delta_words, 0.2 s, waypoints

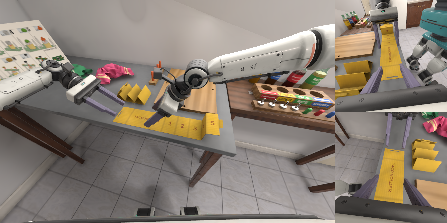R -68 361 310, -56 82 14, 24 0 97, 88. L -221 353 347, 79 57 -20, -24 0 -97, 60. Base. Head -1 47. Camera 399, 0 74 68, 100 0 0

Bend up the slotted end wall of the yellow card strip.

R left 2 down 4 away 2 tipnear 2 tipright 10 open 29 L near 1 tipaway 0 B500500500 E501500
